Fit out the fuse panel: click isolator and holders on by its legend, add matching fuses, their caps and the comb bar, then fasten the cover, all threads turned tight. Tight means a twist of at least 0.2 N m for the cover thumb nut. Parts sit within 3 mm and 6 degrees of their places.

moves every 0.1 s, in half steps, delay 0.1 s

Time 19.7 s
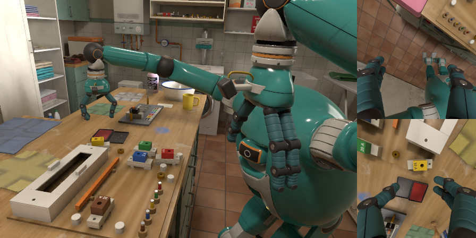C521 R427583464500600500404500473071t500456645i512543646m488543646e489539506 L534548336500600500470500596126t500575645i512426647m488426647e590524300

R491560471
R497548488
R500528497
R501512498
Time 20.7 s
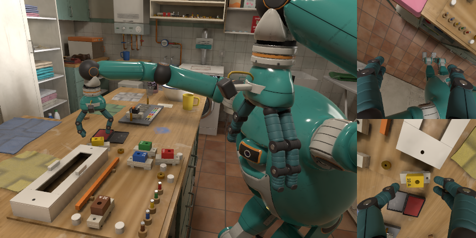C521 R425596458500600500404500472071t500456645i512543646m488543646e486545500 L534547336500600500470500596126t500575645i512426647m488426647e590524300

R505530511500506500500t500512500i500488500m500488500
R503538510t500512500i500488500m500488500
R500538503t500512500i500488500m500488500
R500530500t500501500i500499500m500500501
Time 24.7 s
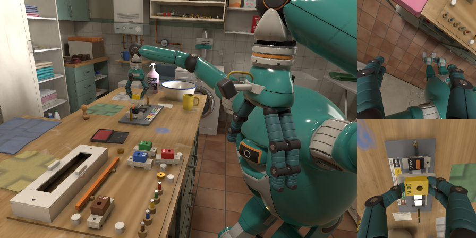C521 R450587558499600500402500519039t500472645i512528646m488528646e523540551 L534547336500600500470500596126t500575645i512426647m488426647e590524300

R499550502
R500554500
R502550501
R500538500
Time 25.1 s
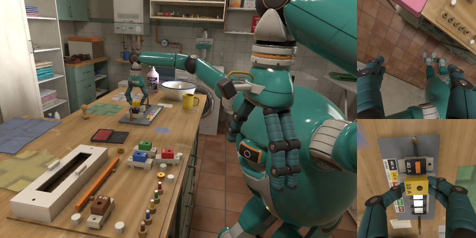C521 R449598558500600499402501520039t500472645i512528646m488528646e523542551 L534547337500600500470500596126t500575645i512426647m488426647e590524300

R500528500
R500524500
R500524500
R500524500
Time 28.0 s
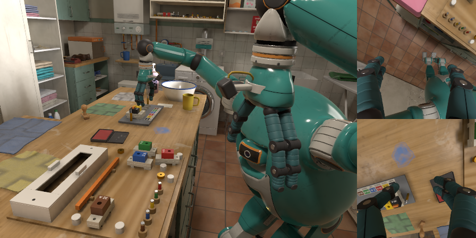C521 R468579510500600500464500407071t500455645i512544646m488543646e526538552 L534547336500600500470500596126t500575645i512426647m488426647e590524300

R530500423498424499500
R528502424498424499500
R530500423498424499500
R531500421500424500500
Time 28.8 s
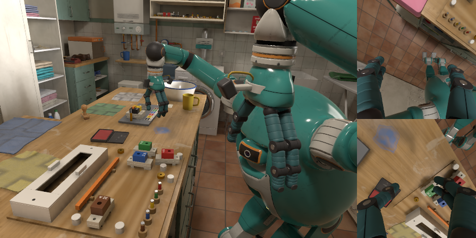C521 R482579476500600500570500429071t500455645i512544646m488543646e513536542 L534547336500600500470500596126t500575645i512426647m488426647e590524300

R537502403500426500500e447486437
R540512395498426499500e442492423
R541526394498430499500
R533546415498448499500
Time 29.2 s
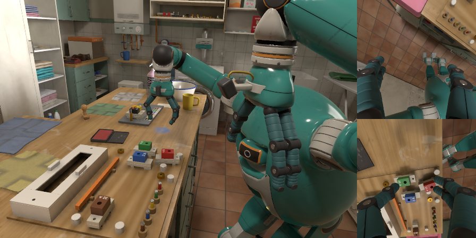C521 R490580456500600501597500477071t500455645i512544646m488543646e501533528 L534547336500600500470500596126t500575645i512426647m488426647e590524300

R523560442498466499500
R511562471498484499500
R505550489
R502530497
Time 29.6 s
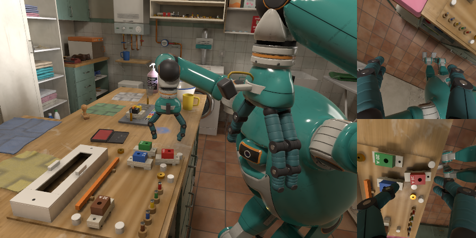C521 R495592442501600501600499505071t500455645i512544646m488543646e493538516 L534547336500600500470500596126t500575645i512426647m488426647e590524300

R500512500
hold
R500500500
hold
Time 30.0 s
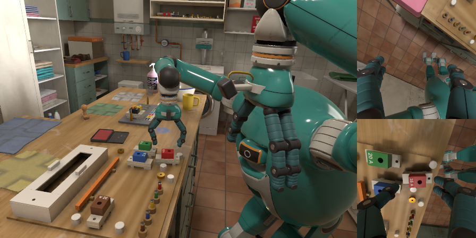C521 R496596442501600500600499505071t500455645i512544646m488543646e492540516 L534547336500600500470500596126t500575645i512426647m488426647e590524300

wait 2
R502516494500504500500t500509500i500491500m500491500
R503534490500506500500t500513500i500488500m500488500
R503542492500504500500t500512500i500488500m500488500e494508491
R502538497t500512500i500488500m500488500e497506498
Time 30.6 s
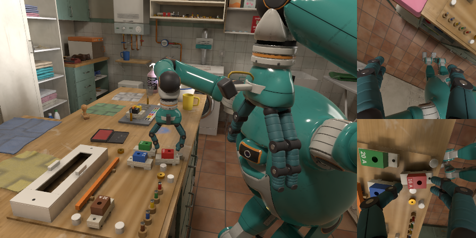C521 R496600440501600500600499502054t500464645i512535646m488535646e491541514 L534547336500600500470500596126t500575645i512426647m488426647e590524300

R501528498t500504500i500497500m500497500e496514499
R500520500t500506499i500496499m500496499e497512498
R499512502t500514496i500491498m500490498
Rt500522493i500483496m500483496
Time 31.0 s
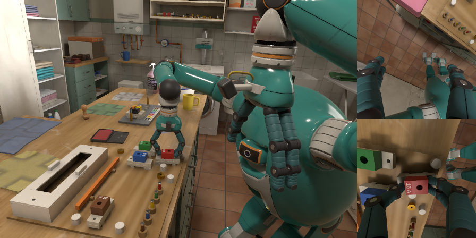C521 R496606440500600500600500502042t500471645i512529646m488529646e490543514 L534547336500600500470500596126t500575645i512426647m488426647e590524300

Ri500483496m500483496
R500502500t500523492i500482495m500481495
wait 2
R500470500
R499434504502504501500
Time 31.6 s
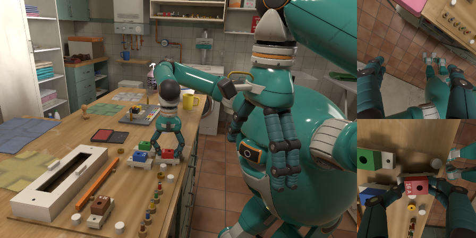C521 R496605440501600500600499502039t500472645i512528646m488528646e490543514 L534548336500600500470500596126t500575645i512426647m488426647e590524300

R494402515500520503500
R490392535500538500500
R479410566500554500500
R467440592500568500500e557478581
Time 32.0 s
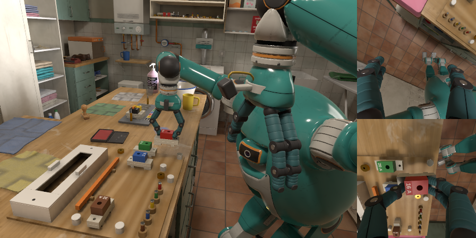C521 R494585445500600500598500483039t500472645i512528646m488528646e494536517 L534547336500600500470499596126t500575645i512426647m488426647e590524300

R463470604500574500500e561492582
R464490603501576498500e560502577
R466500597501576498500
R468500591502576501500
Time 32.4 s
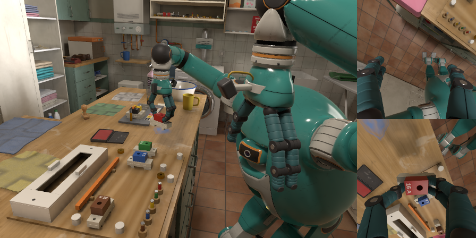C521 R487580467501600500575499433039t500472645i512528646m488528646e507534535 L534547337500600500470500596126t500575645i512426647m488426647e590524300

R469500589502576501500
R472500586502576501500
R471500583502576501500
R470500582500576500500
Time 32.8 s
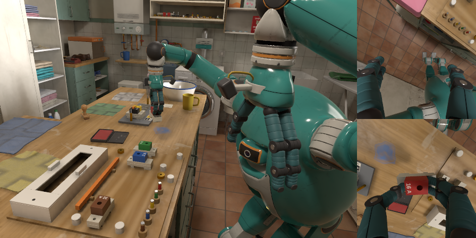C521 R480580486500600500527500404039t500472645i512528646m488528646e518536546 L534547336500600500470500596126t500575645i512426647m488426647e590524300

R471500580500574500500
R472498581502574501500
R472498581502576501500
R471500583500576500500
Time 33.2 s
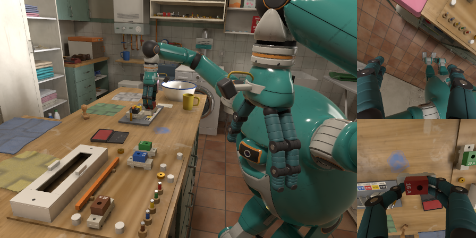C521 R474579503500600500471500404039t500472645i512528646m488528646e526537552 L534547336500600500470500596126t500575645i512426647m488426647e590524300

R470500585500576500500
R470500585502576501500
R469500586502576501500
R468500591502576501500
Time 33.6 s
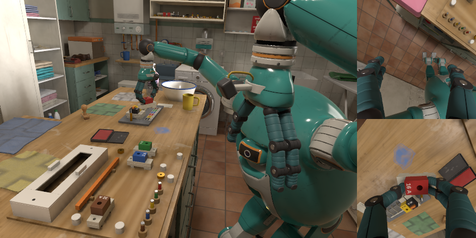C521 R467580521500600500424500435039t500472645i512528646m488528646e531538554 L534547336500600500470500596126t500575645i512426647m488426647e590524300

R466500597500574500500
R464500603500574500500
R461500610503572500500
R462502613503568500500
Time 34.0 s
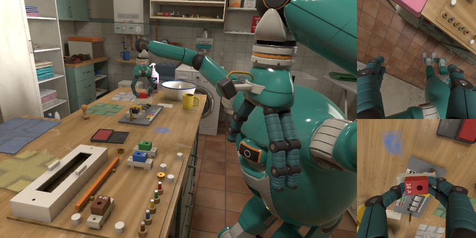C521 R460580543500600499401500486039t500472645i512528646m488528646e531538555 L534547336500600500470500596126t500575645i512426647m488426647e590524300

R464510603502550501500
R469520586502532501500
R477528558502514501500
R487530535
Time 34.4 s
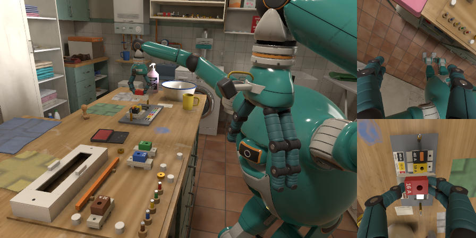C521 R452582564500600499402500520039t500472645i512528646m488528646e524540552 L534547337500600500470500596126t500575645i512426647m488426647e590524300

R494522515
R498510503
hold
hold
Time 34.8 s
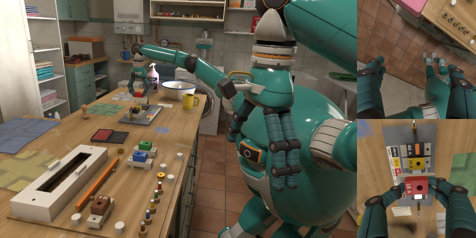C521 R451586567500600500402500519039t500472645i512528646m488528646e522541551 L534547336500600500470500596126t500575645i512426647m488426647e590524300

hold
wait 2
R500518500
R499536502500500503500
R499550502
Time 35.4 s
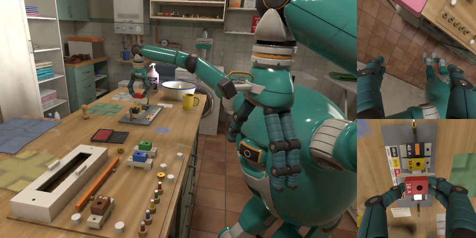C521 R451589567500600500402500519039t500472645i512528646m488528646e523541551 L534547336500600500470500596126t500575645i512426647m488426647e590524300

R499554502
R500548500
R502538501
R502528501
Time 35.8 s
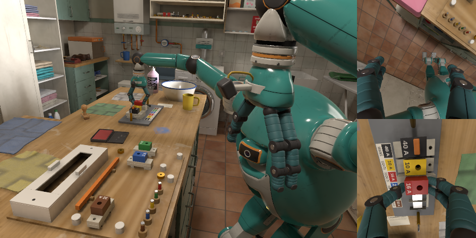C521 R451599567499600500402499519039t500472645i512528646m488528646e524542552 L534547336500600500470500596126t500575645i512426647m488426647e590524300

R500524500
R500524500
R500524500
R498522499
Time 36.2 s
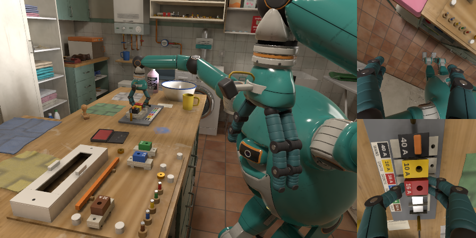C521 R451603567498600500402498519039t500472644i512528646m488528646e525542553 L534547336500600500470499596126t500575645i512426647m488426647e590524300

R497518500
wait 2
R498508499t500517495i500487497m500486497
R498502499t500506499i500495499m500495499
R497500500t500499500i500501500m500501500
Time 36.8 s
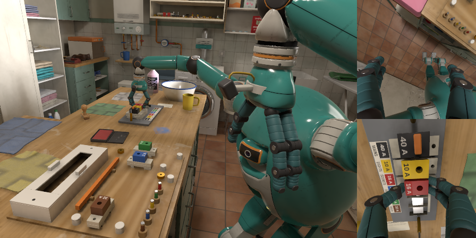C521 R451604567498600500402498519039t500472644i512528646m488528646e525543553 L534548336500600500470499596126t500575645i512426647m488426647e590524300

R498498499t500498500i500502500m500502500
R500494500t500498500i500503500m500503500
R500486500t500497500i500504500m500504500
R500460500t500487500i500512500m500512500
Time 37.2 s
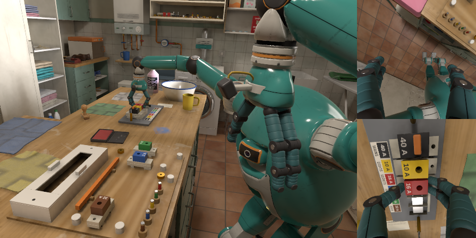C521 R451603567499600500402499519044t500469645i512530646m488530646e524543553 L534547336500600500470500596126t500575645i512426647m488426647e590524300

R500434493t500487500i500512500m500512500
R505412474m500510500
R507404446t500496500i500505500
R513424415i500502501
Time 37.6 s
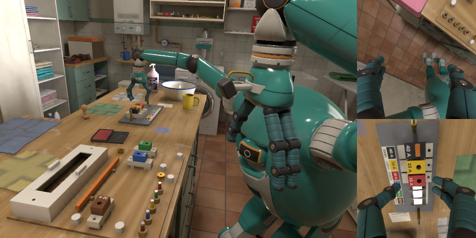C521 R451590565498600500402498519068t500457645i512542646m488542646e525541552 L534547337500600500470500596126t500575645i512426647m488426647e590524300

R515456392501498498500t500499501
R519482380
R518496374
R519500373
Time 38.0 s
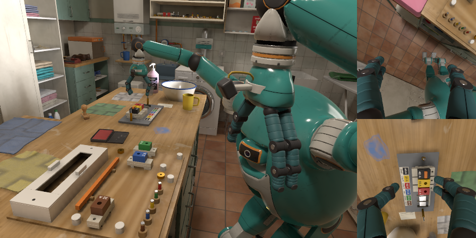C521 R455579543498600501402498518072t500455646i512544647m488544646e527539553 L534547336500600500470500596126t500575645i512426647m488426647e590524300

R519502373
R519500373498498499500
R519500373e463496476
R519502373
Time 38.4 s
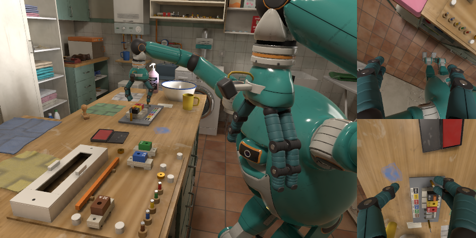C521 R459579516499600501402498518072t500455646i512544647m488544646e522539550 L534547336500600500470500596126t500575645i512426647m488426647e590524300

R519500373
R518502374
R518500374498498499500
R519500373
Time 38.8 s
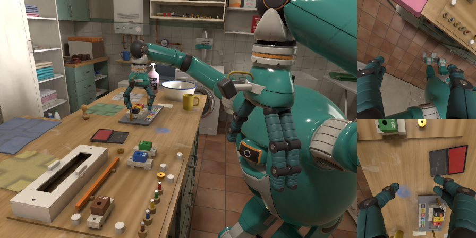C521 R463579489499600501402499518072t500455646i512544647m488544646e511539542 L534547336500600500470500596126t500575645i512426647m488426647e590524300

R519500373
R521500374e442494420
R521502374e447492414
R520512375e450500409
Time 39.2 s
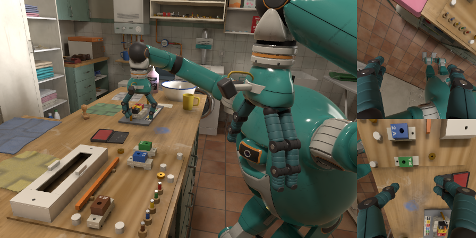C521 R468579462500600501401499517072t500455646i512544647m488544646e498539526 L534547336500600500470500596126t500575645i512426647m488426647e590524300

R516528383498498499500e458504409
R513546408e470512433
R509560440e478526456
R505560469e485526479
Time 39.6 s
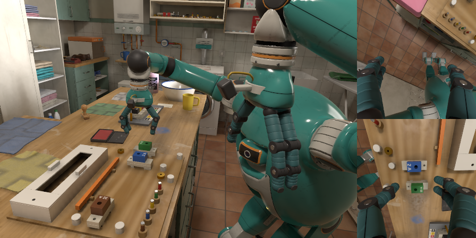C521 R471585437500600501401500516072t500455646i512544647m488544646e489539508 L534547336500600500470500596126t500575645i512426647m488426647e590524300

R501552488
R500528497
R500514500
hold
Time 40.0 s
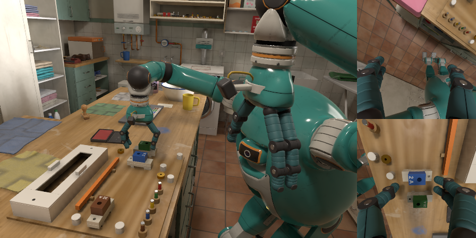C521 R472595433500600500401500516072t500455646i512544647m488544646e487544505 L534547336500600500470500596126t500575645i512426647m488426647e590524300

hold
hold
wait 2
R500514500500504500500t500508500i500492500m500491501
R497530500500508500500t500512500i500488500m500488501
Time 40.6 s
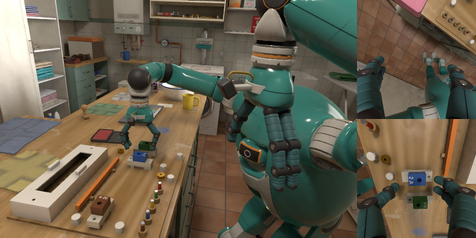C521 R472596433500600500401500516072t500455646i512544647m488544646e487544505 L534547336500600500470500596126t500575645i512426647m488426647e590524300

R497540500t500512500i500488500m500488500
R498538499t500512500i500488500m500488500
R501530498t500502500i500499500m500498500
R500520500t500508498i500494499m500494499
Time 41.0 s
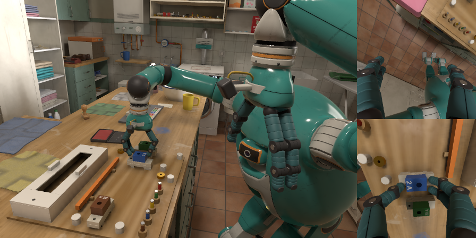C521 R472603433500600500402500519046t500468646i512531647m488531647e486548505 L534547336500600500470500596126t500575645i512426647m488426647e590524300

Rt500516495i500488497m500488497
Rt500524492i500481495m500481495
R500502500t500523492i500482495m500481495
Rt500524492i500481495m500481495
hold
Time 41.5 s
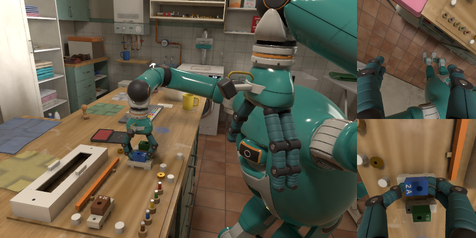C521 R472605433500600500402500519039t500472645i512528646m488528646e486549506 L534547336500600500470500596126t500575645i512426647m488426647e590524300

hold
R500468500
R500432503
R497400518
R495390541
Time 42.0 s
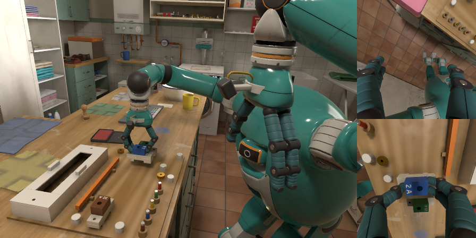C521 R472596434500600500402500519039t500472645i512528647m488528646e487546506 L534547336500600500470500596126t500575645i512426647m488426647e590524300

R490410575e531456555
R486444607
R485474625
R484492630
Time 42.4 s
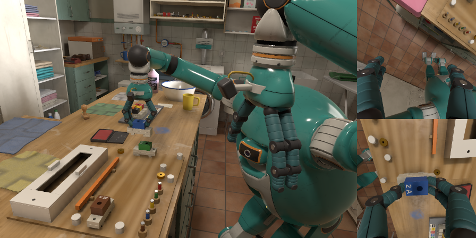C521 R469580452500600500402500519039t500472645i512528647m488528646e493538517 L534547336500600500470500596126t500575645i512426647m488426647e590524300

R483498631
R483498631
R483500631
R483500631
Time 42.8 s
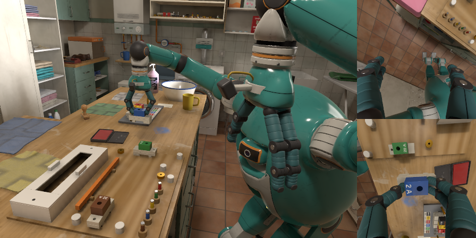C521 R466579480500600499402500519039t500472645i512528647m488528646e506539536 L534547336500600500470499596126t500575645i512426647m488426647e590524300

R483500631
R482500629
R482500629
R484500630
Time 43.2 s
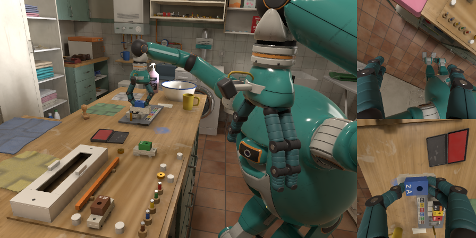C521 R462579508500600500402500519039t500472645i512528647m488528646e519539548 L534547336500600500470499596126t500575645i512426647m488426647e590524300

R484500630
R483500631
R483500631
R484500630
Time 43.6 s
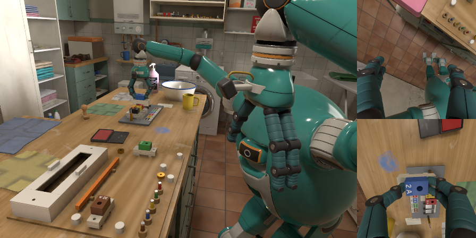C521 R458579536500600500402500519039t500472645i512528647m488528646e527538553 L534547336500600500470500596126t500575645i512426647m488426647e590524300

R484500630500500500500
R485504625
R485512611
R486520589
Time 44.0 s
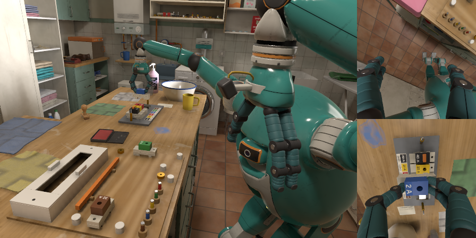C521 R455580564500600499402500520039t500472645i512528647m488528646e526539553 L534547336500600500470500596126t500575645i512426647m488426647e590524300

R489528562
R493532537
R495522516
R498510503
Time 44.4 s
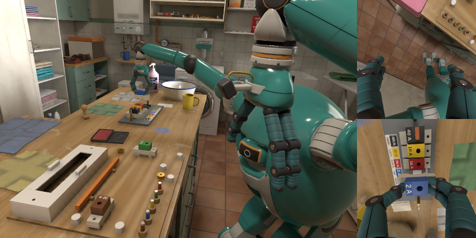C521 R453585576500600500402500519039t500472645i512528647m488528646e521542551 L534547336500600500470500596126t500575645i512426647m488426647e590524300

hold
hold
hold
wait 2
R500516500502500504500
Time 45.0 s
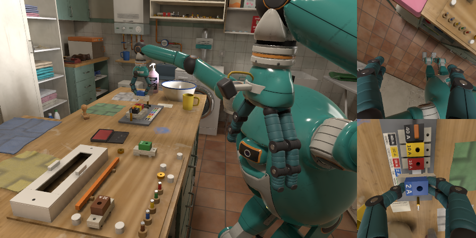C521 R453586576500600500402500519039t500472645i512528647m488528646e521542551 L534547336500600500470500596126t500575645i512426647m488426647e590524300

R498534499505498506500
R500548500
R500552500
R500538500
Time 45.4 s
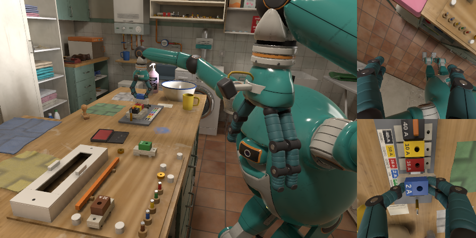C521 R452592576497600502402497518039t500472645i512528647m488528646e525542553 L534547336500600500470500596126t500575645i512426647m488426647e590524300

R500518500
hold
hold
R500500500
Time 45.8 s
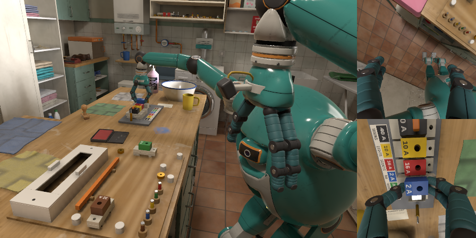C521 R452598576497600502402497518039t500472645i512528647m488528646e525542553 L534547336500600500470500596126t500575645i512426647m488426647e590524300

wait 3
R500504500
R500510500500498500500
R500514500
R500514500
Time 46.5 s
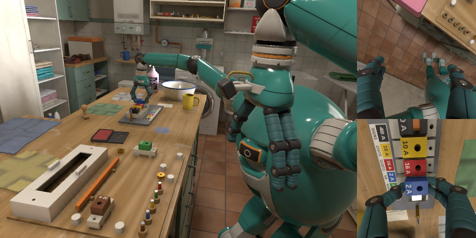C521 R452599576497600502402497518039t500472645i512528647m488528646e525543553 L534547336500600500470500596126t500575645i512426647m488426647e590524300

R500516500
R500520500
R503522500
R503528500t500522493i500480494m500480494
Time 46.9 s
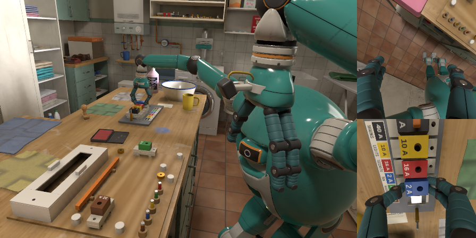C521 R452602576497600502402496518039t500472645i512528647m488528647e525543553 L534547336500600500470500596126t500575645i512426647m488426647e590524300

hold
R500526500
hold
hold
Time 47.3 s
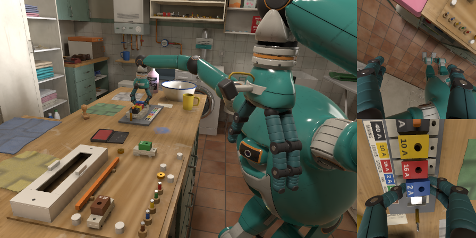C521 R452602576496600502402496518039t500474644i512530647m488530647e525543553 L534548336500600501470499596126t500575645i512426647m488426647e590524300

R502506501
R502488501
R500466500
R500442500499500502500t500523492i500482495m500482495
R503438500
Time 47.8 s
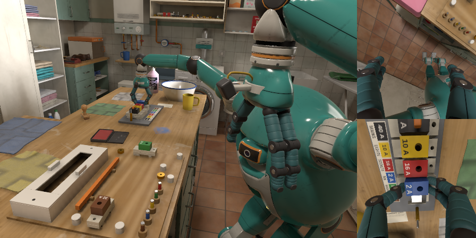C521 R452599576497600502402497517039t500472645i512528646m488528646e525543553 L534547337500600500470500596126t500575645i512426647m488426647e590524300

R501448498
R498460499
R497470500
R500482500
